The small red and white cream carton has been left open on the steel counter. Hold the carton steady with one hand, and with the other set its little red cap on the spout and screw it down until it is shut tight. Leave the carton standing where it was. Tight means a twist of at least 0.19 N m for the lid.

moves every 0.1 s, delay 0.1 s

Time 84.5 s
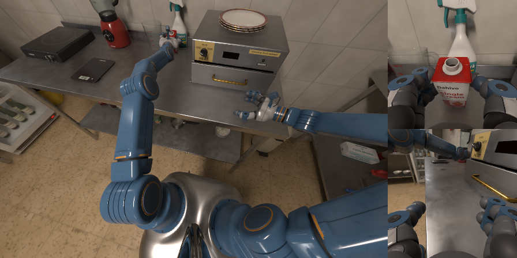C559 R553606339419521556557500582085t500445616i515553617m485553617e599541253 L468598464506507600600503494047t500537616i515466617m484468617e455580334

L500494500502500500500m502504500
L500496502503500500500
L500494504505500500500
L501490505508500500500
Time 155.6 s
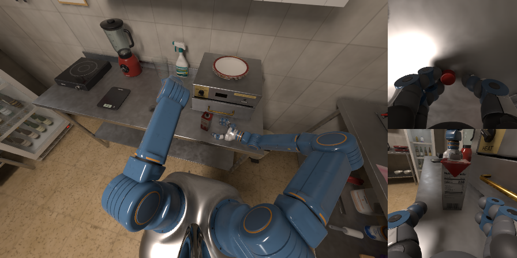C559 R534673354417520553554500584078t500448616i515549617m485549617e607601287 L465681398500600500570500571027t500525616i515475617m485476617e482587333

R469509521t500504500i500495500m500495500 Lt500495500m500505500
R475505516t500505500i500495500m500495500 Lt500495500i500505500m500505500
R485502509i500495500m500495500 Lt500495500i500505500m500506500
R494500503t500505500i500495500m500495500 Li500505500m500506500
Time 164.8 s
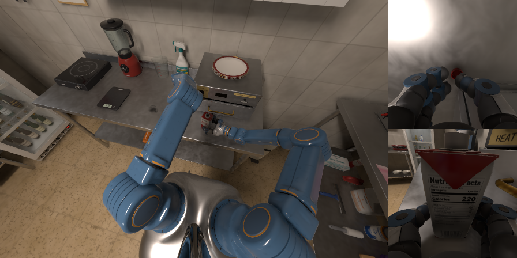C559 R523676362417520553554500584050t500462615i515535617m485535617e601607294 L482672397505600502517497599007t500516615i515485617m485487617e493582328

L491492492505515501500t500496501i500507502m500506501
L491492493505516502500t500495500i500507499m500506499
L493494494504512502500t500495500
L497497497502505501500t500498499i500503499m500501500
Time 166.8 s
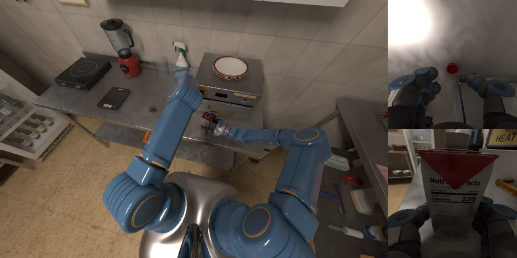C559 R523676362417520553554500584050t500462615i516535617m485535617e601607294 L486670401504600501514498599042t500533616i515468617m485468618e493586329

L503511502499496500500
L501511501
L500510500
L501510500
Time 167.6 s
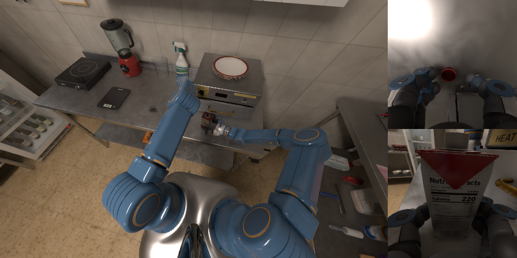C559 R523676362417520553554500584050t500462615i516535617m485535617e601607294 L488679402504600500508500600043t500534616i515468617m485468618e491594331

L500504500
L499503500
hold
Rt500509499i499493498m500493498
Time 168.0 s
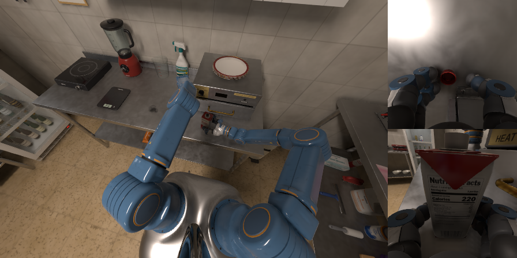C559 R523676362417520553554500584050t500462615i515535617m485535617e601607294 L488681402504600500508500600043t500534616i515468617m485468618e491596331

hold
hold
L500500500t500500501
L500499500t500498500i500502500m500504499
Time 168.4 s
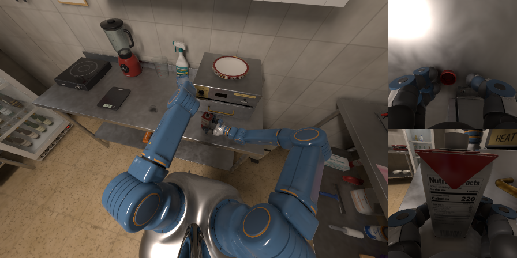C559 R523676362417520553554500584050t500462616i515534617m485535617e601607294 L488681402504600500508500600043t500533616i515468617m485468618e491596332

Lt500496500i500504500m500506499
Lt500495500
Lt500495500i500504500m500505500
Lt500495500i500504500m500505500
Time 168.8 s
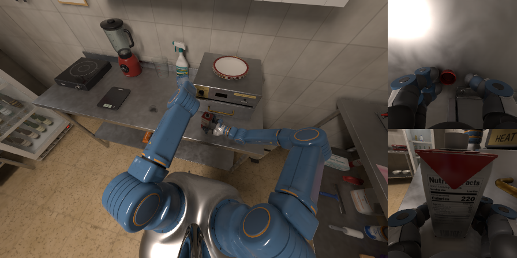C559 R523676362417520553554500584050t500462616i515534617m485535617e601607294 L488681402504600500508500600037t500531616i515470617m485472617e491596331

Lt500495500i500504500
Lt500495500i500504500m500505500
Lt500495500i500504500m500505500
Lt500495500i500505500m500505500
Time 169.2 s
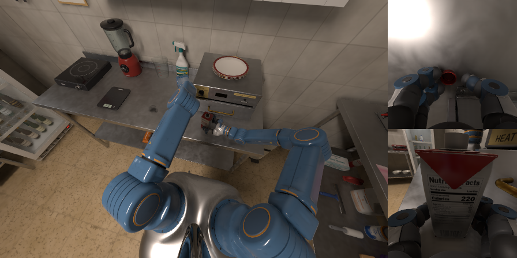C559 R523676362417520553554500584050t500462616i515534617m485535617e601607294 L488681402504600500508500600027t500525616i515474617m485477617e491596331

Lt500495500m500505500
Lt500495500i500505500m500505500
Lt500495500i500505500m500505500
Lt500499500i500501500m500501500
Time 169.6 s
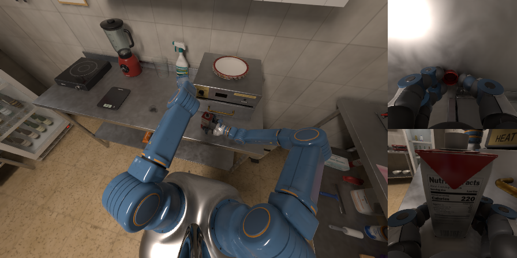C559 R523676362417520553554500584050t500462616i515534617m485535617e601607294 L488681402504600500508500600018t500521616i515478617m485481618e491596331

Lt500497498i500502498m500502498
Lt500496497i500503498m500503498
hold
Lt500495498i499504499m501504499
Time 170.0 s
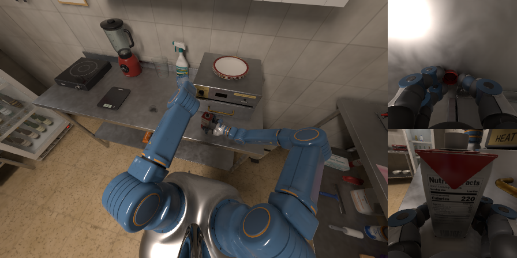C559 R523676362417520553554500584050t500462616i515534617m485535617e601607294 L488681402504600500508500600016t500519616i516479617m484483617e491596331

Lt500496499
Lm501503499
hold
hold
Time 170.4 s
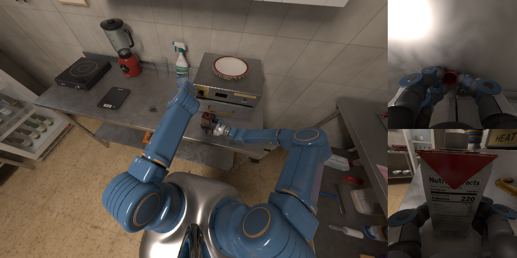C559 R523676362417520553554500584050t500462616i515534617m485535617e601607294 L488681402504600500508500600015t500519616i516479618m484484617e491596331

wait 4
L498501498499500500500t500496498i498504498m502502499
L496501497
L493501495498500501500
L490501493498500502500
L488501492498500502500
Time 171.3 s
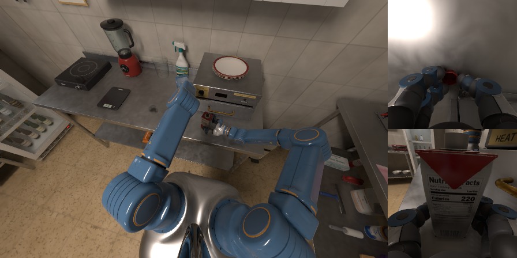C559 R523676362417520553554500584050t500462616i515534617m485535617e601607294 L486681401504600498508501600015t500519616i516479617m484483617e490595332

L488501491497500502500
L489502492497500502500
L491502494498500502500
L494502495
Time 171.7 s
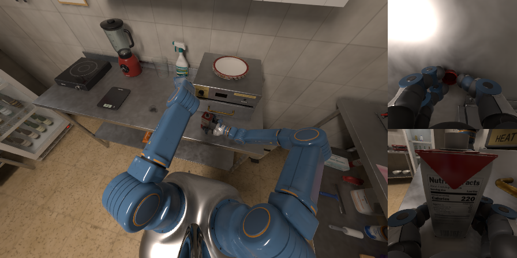C559 R523676362417520553554500584050t500462616i515534617m485535617e601607294 L482681398501600495508505600014t500518616i516479617m484483618e490594331

L496503496
hold
Lt500497499i497505498m503503498
hold
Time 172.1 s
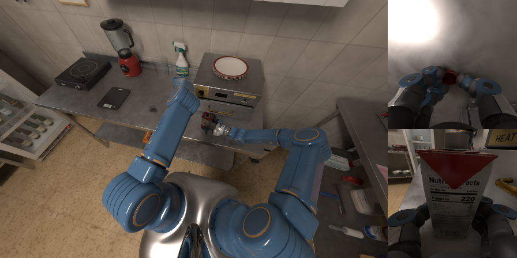C559 R523676362417520553554500584050t500462616i515534617m485535617e600607294 L480681397500600495508505600014t500518615i516479617m484483618e491593331

hold
Rt500509497i500493498m498493498 L498501499
L498499499
L499497499
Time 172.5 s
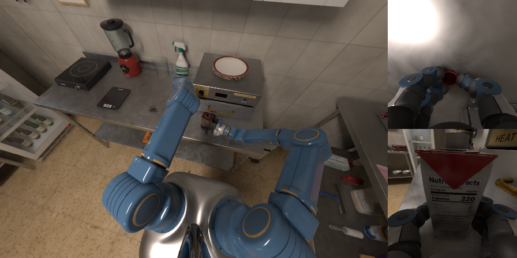C559 R523676362417520553554500584050t500462616i515534617m485535617e600607294 L480681397500600495508505600015t500518616i515479617m485483617e491593331

L500494499
hold
hold
hold
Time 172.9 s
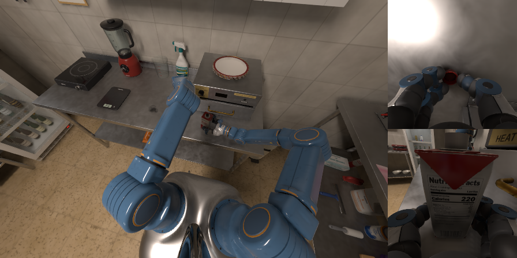C559 R523676362417520553554500584050t500462616i515534617m485535617e601607294 L480679397500600494508506599015t500519616i515479617m485483617e491592331

L497493498
L494488496501501500500
L494487495504505499500
L495490495508509498500e508476492
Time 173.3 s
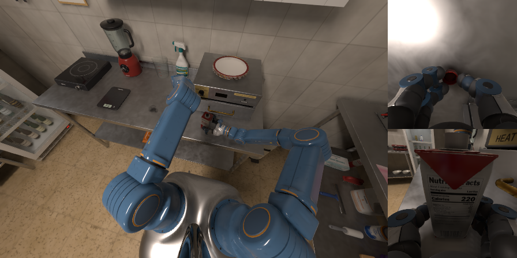C559 R523676362417520553554500584050t500462616i515534617m485535617e601607293 L478677396500600495509505599015t500519616i515479617m485483617e491588330

L496492496511511497500
L495494496512512498500
L495494496512513499500
L496494497512513499500
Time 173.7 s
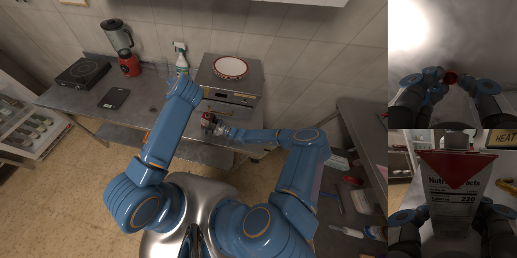C559 R523676362417520553554500584050t500462616i515534617m485535617e600607294 L476674394504599509524490597015t500519616i515479617m485483617e493577327

L497494496512513499500t500496498i497504498m502502500
L496495496513513500500
L496495496513512501500
L496495496512512501500
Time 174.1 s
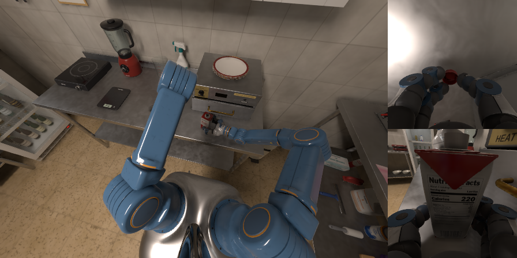C559 R523676362417520553554500584050t500462616i515534617m485535617e600607294 L475671392508596527542472586015t500519616i515480617m485483617e487565325

L496496496511510501500i497503499
L497499497508508501500
L498501496506507501500i497504499
L499500496506507502500
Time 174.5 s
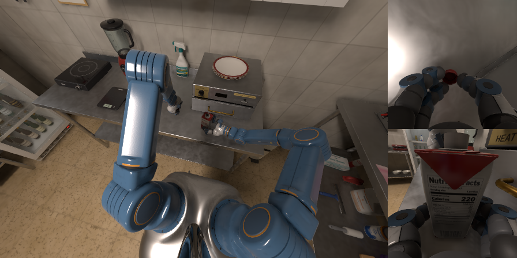C559 R523676362417520553554500584050t500462616i515534617m485535617e601607294 L473670391512591540554460574015t500519616i515479617m485483618e470557325

L497496497507507502500i497504498
L497493499508506502500
L498493500509506501500
L499495498510508502500i497504498
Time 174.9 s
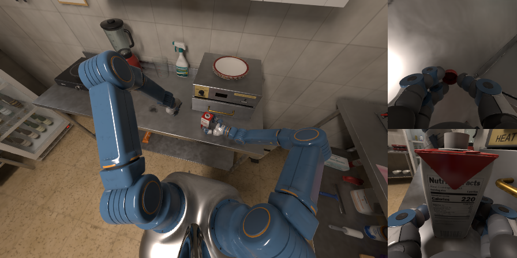C559 R523676362417520553554500584050t500462616i515534617m485535617e601607294 L472669389513587548562455564015t500519616i515479618m485483618e442560324

L497496497512510503500
L496496496514510504500
L496496496515510505500
L496496496515510505500
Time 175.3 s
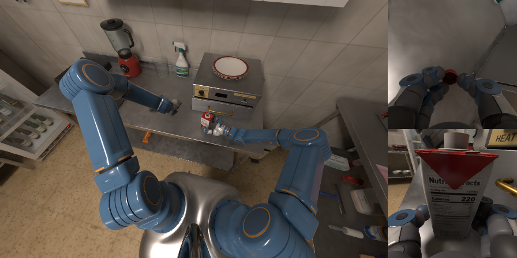C559 R523676362417520553554500584050t500462616i515534617m485535617e601607294 L470667388516578561572449546015t500519616i515479617m485483618e426565321

Rt500509498m500493498 L496496495514509505500
L496497495514509506500
L496497495515509507500
L495498495515508507500
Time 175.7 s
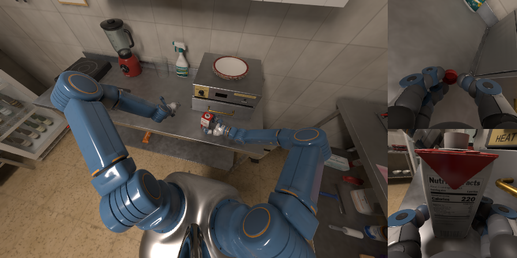C559 R523676362417520553554500584050t500462616i515534617m485535617e601607294 L469665386520565574582448524015t500519616i515479617m485483618e416572318

L495497495514507507500
L495498494514507508500
L495499494515506508500e485520495
L496499495515505508500e485523495
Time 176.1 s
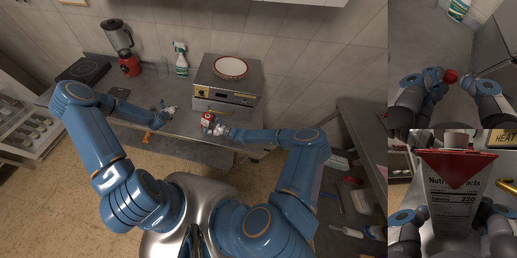C559 R523676362417520553554500584050t500462616i515534617m485535617e601607294 L466664384522550584589454503015t500519616i515479617m485483618e410578316

L495499495515505508500
L495500494515505509500
L495501494515504509500
L495502495515503509500
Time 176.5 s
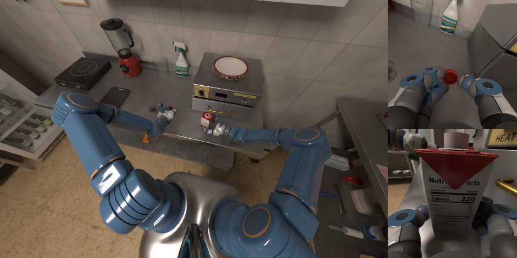C559 R523676362417520553554500584050t500462616i516534617m485535617e601607294 L464664382524532591594467487015t500519616i515479617m485483618e405586315

L495503495515503509500
L495504495515502510500
L496505495515502510500
L496508496514501509500
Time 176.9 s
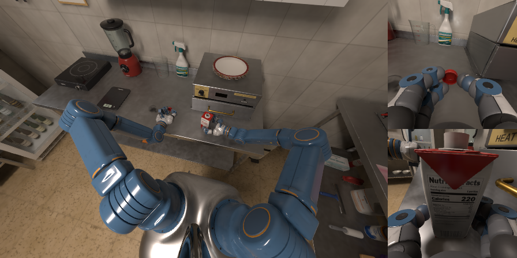C559 R523676362417520553554500584050t500462616i516534617m485535617e601607294 L462665379525514596596485477015t500519616i515479617m485483618e404595315

L496511496512500507500
L497514496508500505500
L498515497
L499511499
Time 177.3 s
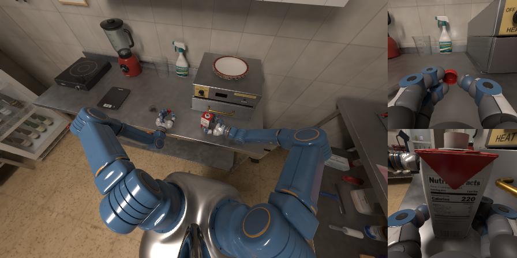C559 R523676362417520553554500584050t500462616i516534617m485535617e601607294 L461670378525500597597500475015t500519616i515479617m485483618e405606316

L500505500
hold
hold
hold
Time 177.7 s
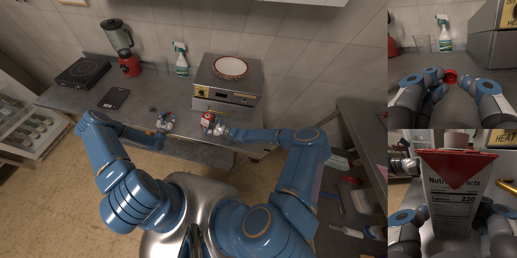C559 R523676362417520553554500584050t500462616i516534617m485535617e601607294 L460673378525500597597500475015t500519616i515479617m485483618e405609316

L500498500t500497499i498503499
Lt500499500i499501500m501501500
Lt500501500i500499500m500499500
Lt500501500i500499500m500498500
Lt500502500i500498500m500497500
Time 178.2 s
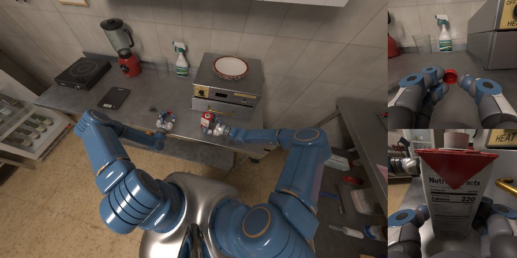C559 R523676362417520553554500584050t500462616i516534617m485535617e601607294 L460673378525500597597500475016t500520616i516478618m484483618e405608316

L500499499t500503500i499497500m500497500
Lt500506500i499494500m501492500
Lt500511500i499489500m500488500
Lt500511500m500488500
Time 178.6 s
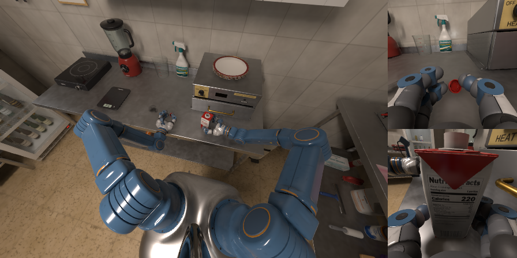C559 R523676362417520553554500584050t500462616i516534617m485535617e601607294 L460673377525500597597500475021t500522616i515476618m484480618e405608316

Li500494500
hold
hold
hold
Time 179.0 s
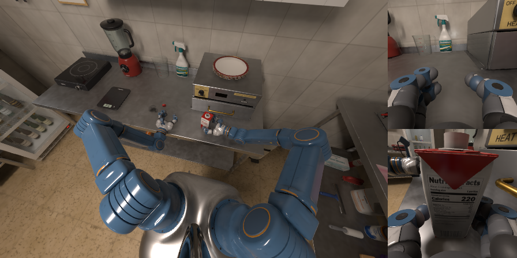C559 R523676362417520553554500584050t500462616i516534617m485535617e601607294 L460673377525500597597500475041t500532616i515468618m485469618e405608316

L500500500
hold
hold
hold
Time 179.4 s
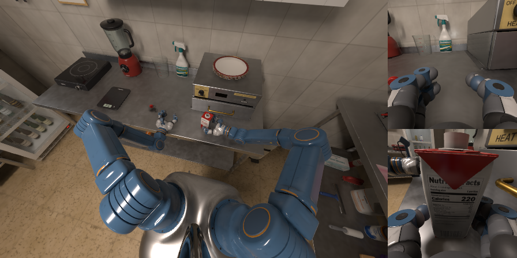C559 R523676362417520553554500584050t500462616i516534617m485535617e601607294 L460673378525500597597500475042t500533616i515468618m485468618e405608316

hold
hold
hold
hold
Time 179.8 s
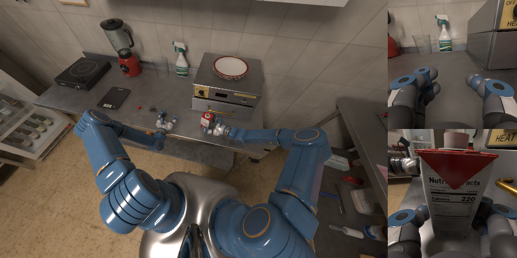C559 R523676362417520553554500584050t500462616i516534617m485535617e601607294 L460673378525500597597500475042t500533616i515468618m485468618e405608316

hold
hold
hold
L497494500499500501500t500505499i500496499m500496499
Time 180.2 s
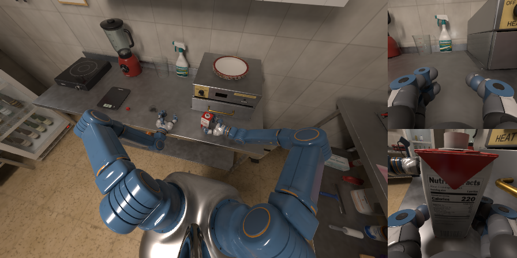C559 R523676362417520553554500584050t500462616i516534617m485535617e601607294 L460673378525500597597500475042t500533616i515468618m485468618e405608316

L493488500498500504500t500506499i500494499m500494499
L488485500495499509500
L486486500493499513500t500504500i500496500m500496500
L485487500492499515500
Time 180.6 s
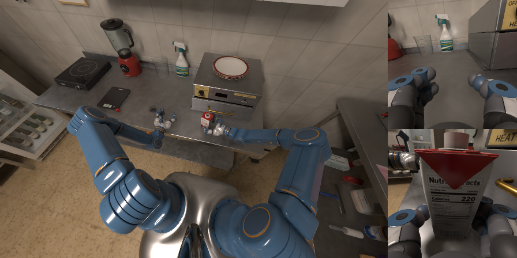C559 R523676362417520553554500584050t500462616i516534617m485535617e601607294 L457668378524507597597508475052t500538616i515463617m485464617e404596315

L483488500491500515500
L482490500491500515500
L481491501491501515500
L481492502491501515500
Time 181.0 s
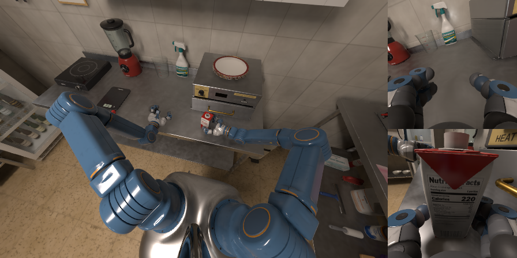C559 R523676362417520553554500584050t500462616i516534617m485535617e601607294 L449663378520525595593527473054t500539616i515462617m485462617e406579313

L481494501491501514500
L480495501490502514500
L480495502490503514500
L480495502491504514500
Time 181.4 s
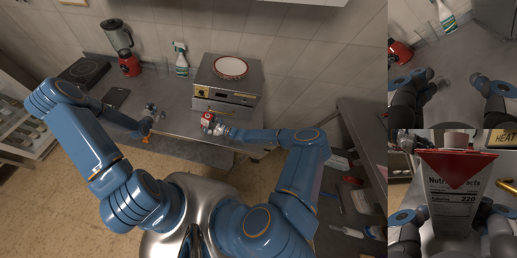C559 R523676362417520553554500584050t500462616i516534617m485535617e601607294 L442661379516540590585540467054t500540616i515462617m485462617e408568310

L480496502490504514500
L480497502490504514500
L480497502490504513500
L479498502490505513500
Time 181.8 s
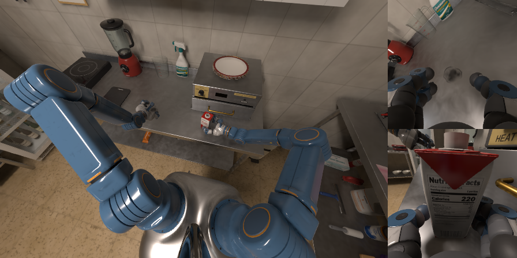C559 R523676362417520553554500584050t500462616i516534617m485535617e601607294 L432659380510557582571553454055t500540616i515462617m485462617e414556307

L479498502489506513500
L480498502489506512500
Ri499493498m498493498 L480498502489506512500
L480500502489507512500
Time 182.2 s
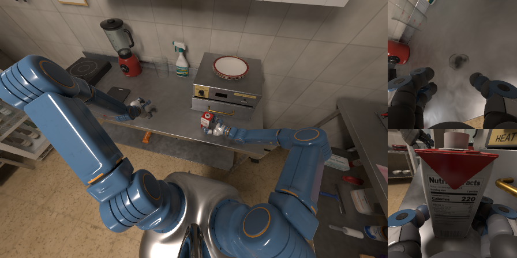C559 R523676362417520553554500584050t500462616i516534617m485535617e601607294 L424658381506569572558556441055t500540616i515462617m485462617e417552306

L480500503489507511500
L480500503489507510500
L480500503489508510500
L480501503488508510500
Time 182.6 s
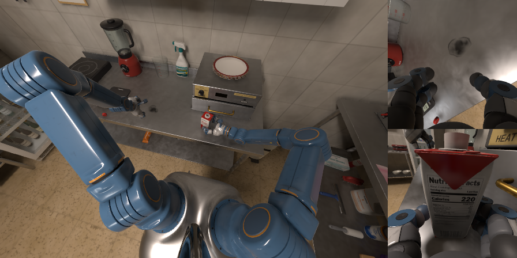C559 R523676362417520553554500584050t500462616i515534617m485535617e601607294 L415658382500581559541554427055t500540616i515462617m485462617e419551306

L479501503488508510500
L480501503488509509500
L480502503488509508500
L479502503488509508500
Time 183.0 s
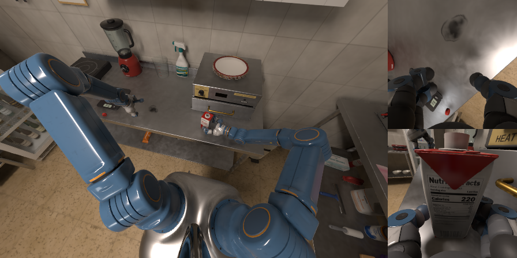C559 R523676362417520553554500584050t500462616i515534617m485535617e601607294 L407659384494590544523544413055t500540616i515462617m485462617e418553308

L480503503488509508500
L478503504489509506500
L475504505491507504500
L475505505495503503500
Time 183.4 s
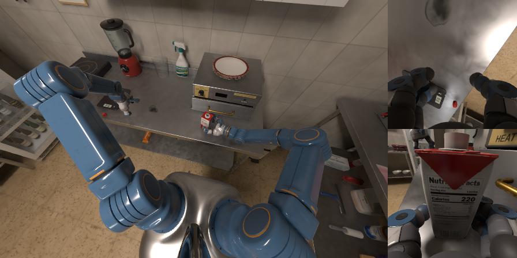C559 R523676362417520553554500584050t500462616i515534617m485535617e601607294 L397660385489595529506530405055t500540616i515462617m485462617e415560311

L480504504499501501500
L489502502
hold
L499499500
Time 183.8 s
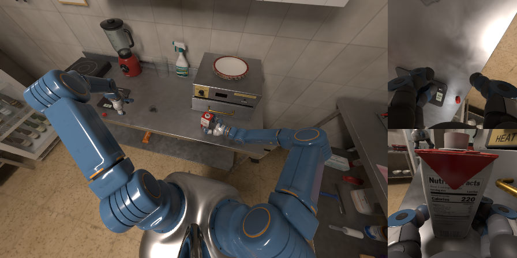C559 R523676362417520553554500584050t500462616i515534617m485535617e601607294 L389662387488596525502525403055t500540616i515462617m485462617e412566312

hold
L497500499500499501500
L483502495502496502500
L466503491505492504500
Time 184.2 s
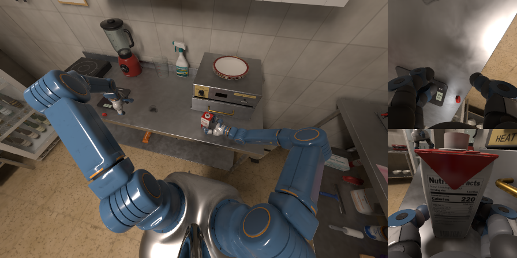C559 R523676362417520553554500584050t500462616i515534617m485535617e601607294 L388662387487596525503526403055t500540616i515462617m485462617e412566312

L451506488508489505500
L444510489509487506500
L441513493510486506500
L441515497510487506500
